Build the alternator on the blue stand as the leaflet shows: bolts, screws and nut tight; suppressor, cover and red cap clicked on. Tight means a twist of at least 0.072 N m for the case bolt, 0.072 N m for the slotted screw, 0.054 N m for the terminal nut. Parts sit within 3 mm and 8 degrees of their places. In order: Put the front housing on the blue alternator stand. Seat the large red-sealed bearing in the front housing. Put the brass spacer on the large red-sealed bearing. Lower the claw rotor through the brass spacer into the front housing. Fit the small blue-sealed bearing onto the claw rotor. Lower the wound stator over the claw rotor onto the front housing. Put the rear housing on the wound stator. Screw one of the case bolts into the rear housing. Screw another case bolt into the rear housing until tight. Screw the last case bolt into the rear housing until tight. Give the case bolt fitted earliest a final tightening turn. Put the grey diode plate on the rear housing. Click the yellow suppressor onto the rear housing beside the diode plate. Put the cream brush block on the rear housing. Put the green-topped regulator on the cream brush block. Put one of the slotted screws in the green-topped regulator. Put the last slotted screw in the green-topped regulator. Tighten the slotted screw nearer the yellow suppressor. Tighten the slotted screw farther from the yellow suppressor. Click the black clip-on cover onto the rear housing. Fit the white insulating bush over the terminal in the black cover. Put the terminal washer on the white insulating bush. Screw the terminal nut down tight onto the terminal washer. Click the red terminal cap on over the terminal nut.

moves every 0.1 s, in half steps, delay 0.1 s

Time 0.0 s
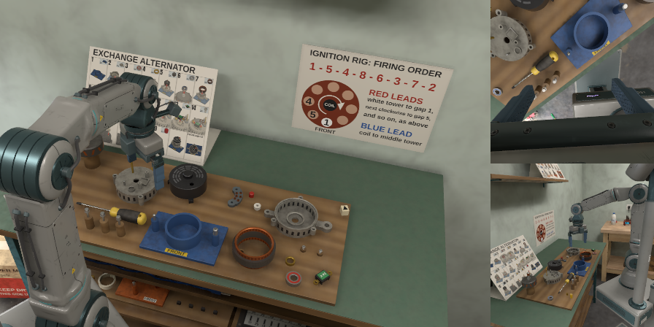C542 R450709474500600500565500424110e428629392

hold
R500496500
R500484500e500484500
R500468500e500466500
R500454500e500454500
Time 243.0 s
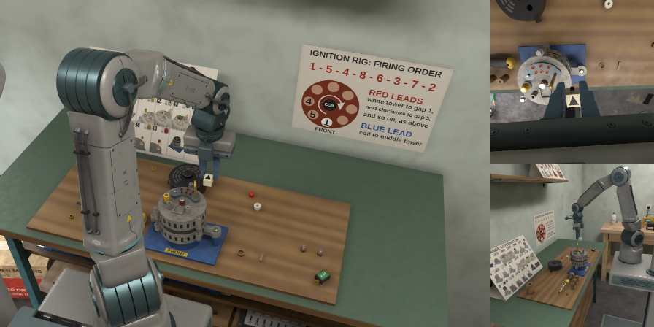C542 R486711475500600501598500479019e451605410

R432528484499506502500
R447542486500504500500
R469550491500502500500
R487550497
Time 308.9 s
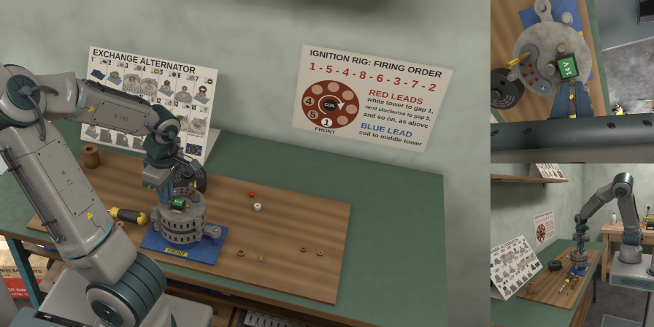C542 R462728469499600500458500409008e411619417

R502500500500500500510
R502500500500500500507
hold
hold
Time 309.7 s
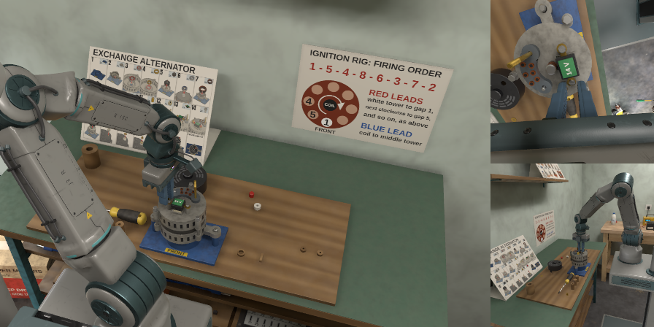C542 R462727469499600500458500409015e411619417

R536470489500488500500
R557482482500482500500
R567500478500478500500
R557518482500482500500
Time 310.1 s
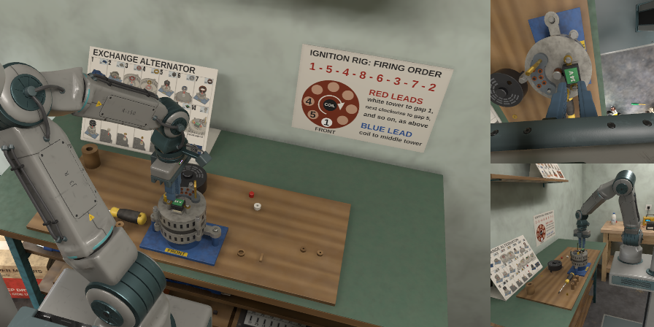C542 R469721467499600500465500406015e416616415

R536528489500488500500
R517528494
R506522499
R500512500
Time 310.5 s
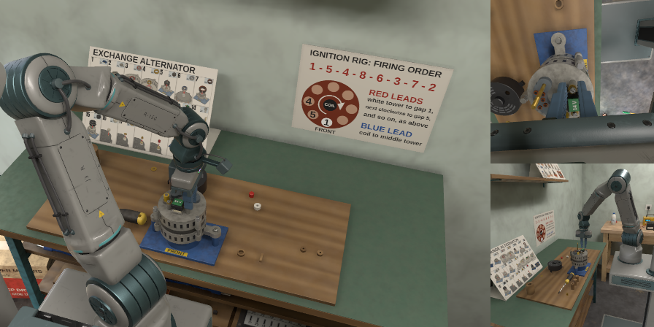C542 R477726465499600500474500403015e424614419

R500504500
hold
hold
R499500502500454500500
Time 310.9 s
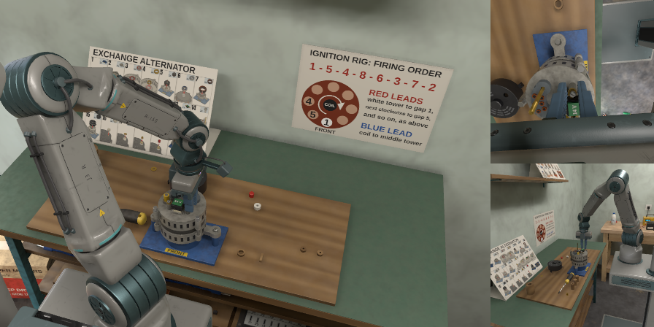C542 R477728465499600500474500403015e424614420

R499500506500416500500
R501498506500430500500
R500500502500480500485e504498499
R498500499500540500500
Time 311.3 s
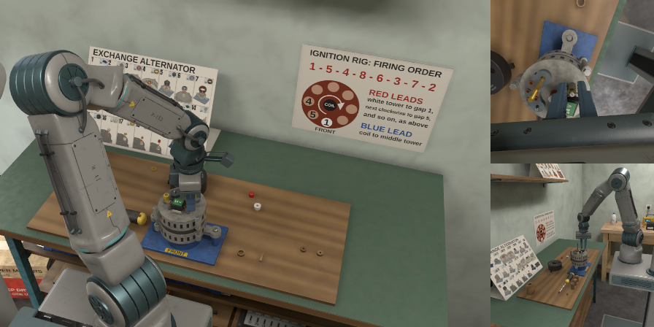C542 R477728466499600500513500401015e431611418

R499500494500588500500
R496500493500612500500
R497500495500608500500
R497500497500570500500
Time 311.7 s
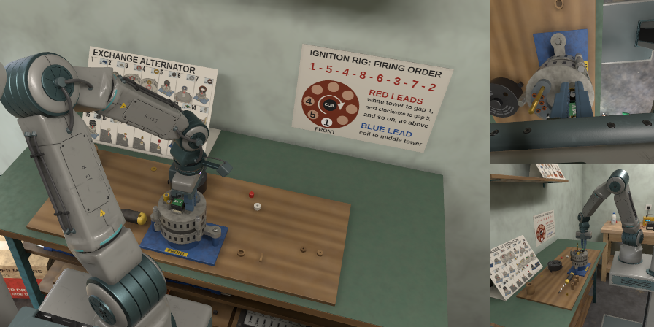C542 R477728465499600500465500406008e423615421

R498500500500520500510
R501500504500460500507e519488493
R501500506500412500500
R503500505500388500500
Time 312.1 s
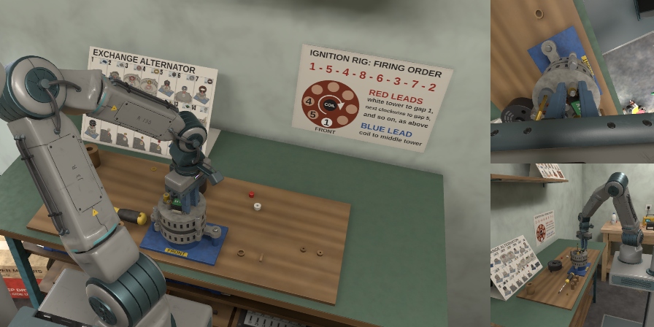C542 R477728465500600500447500415015e419617423

R503500505500392500500
R501500504500430500500
R499500502500480500485
R500500498500542500500e472514511
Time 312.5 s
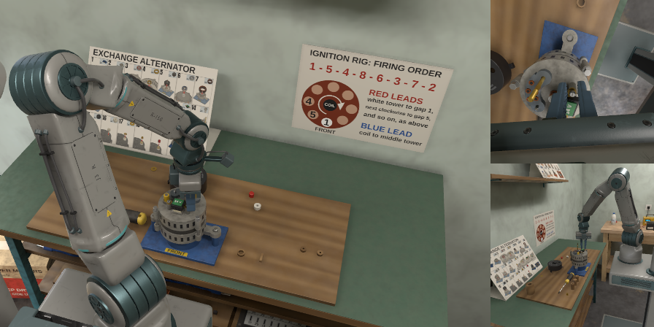C542 R477728466499600500513501401015e431611418

R499500494500588500500
R498500492500612500500
R497500495500608500500
R497500497500570500500
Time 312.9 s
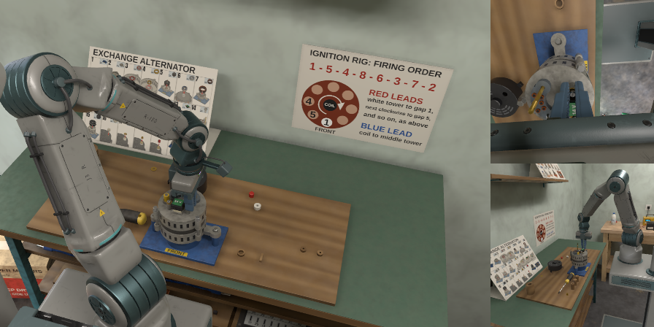C542 R477728465499600500465500406008e423615421

R500500500500520500510
R501500504500460500507
R503500505500414500500e547470480
R501498506500390500500
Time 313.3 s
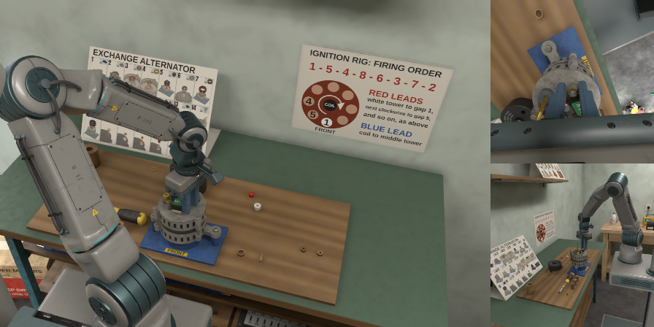C542 R477728465500600500448500415016e419617423

R501498506500392500500
R501500504500430500500
R500500500500480500485
R500500498500542500500
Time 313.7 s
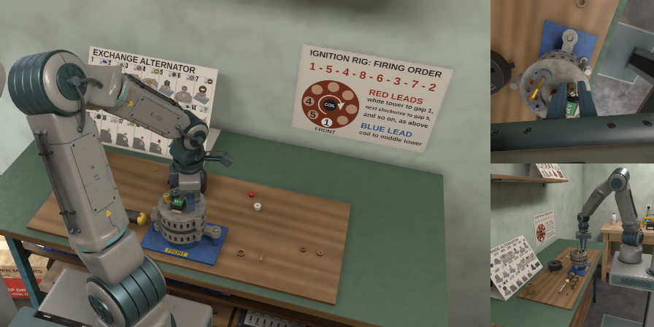C542 R477728466500600500513500401015e431611418

R499500494500588500500e448526523
R496500493500612500500
R497500495500608500500
R497500497500570500500
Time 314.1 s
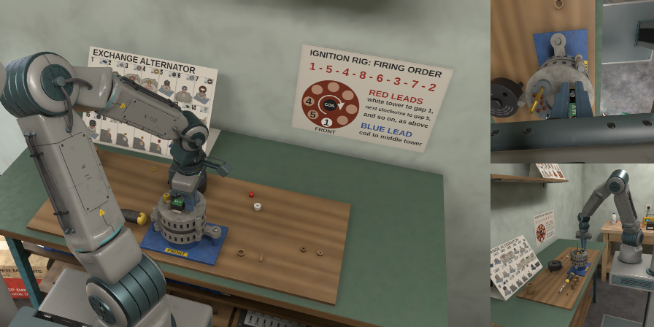C542 R477728465500600500465500406008e422615421

R498500500500520500510
R501500504500460500507
R503500505500412500500e548470478
R503500505500388500500
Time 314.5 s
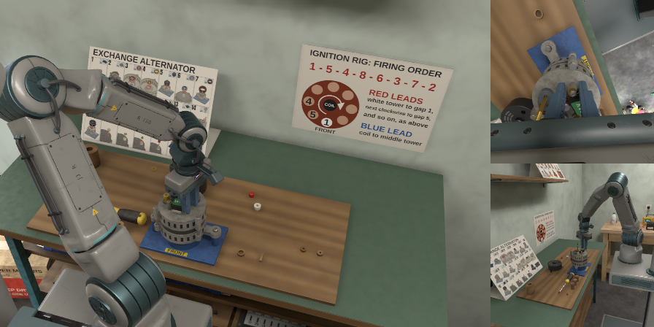C542 R477728465500600500447500415015e419617423

R501498506500392500500
R499498504500430500500
R500500500500480500485
R500500498500542500500
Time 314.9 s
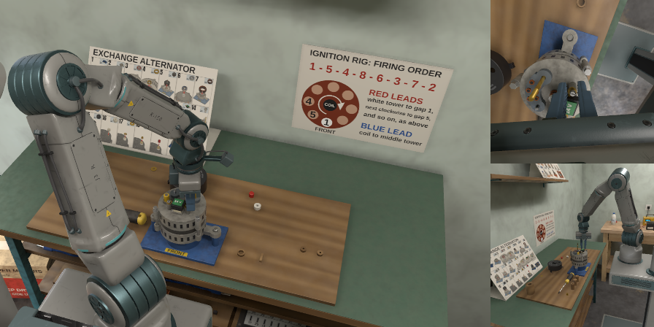C542 R477728466500600500514500401015e431611418

R499500494500588500500e446528523
R498500492500612500500
R499500494500608500500
R499500496500570500500
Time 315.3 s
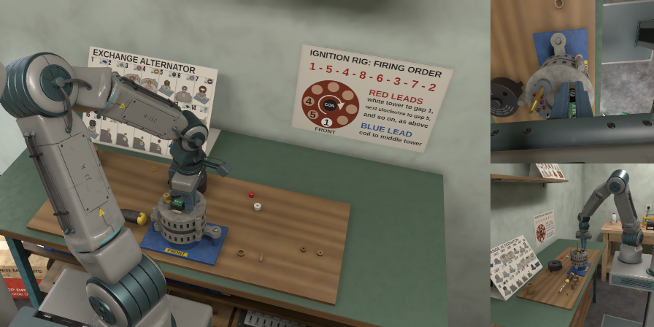C542 R477728465499600500465500406008e422616421

R500500500500520500510
R502500501500460500507
R503500505500412500500
R501500506500388500500
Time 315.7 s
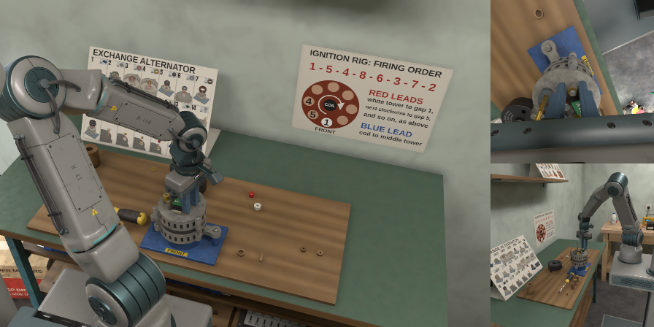C542 R477728465499600500447500415016e419617423

R501500506500392500500e556472476
R501500504500430500500
R500500502500480500485
R500500498500542500500
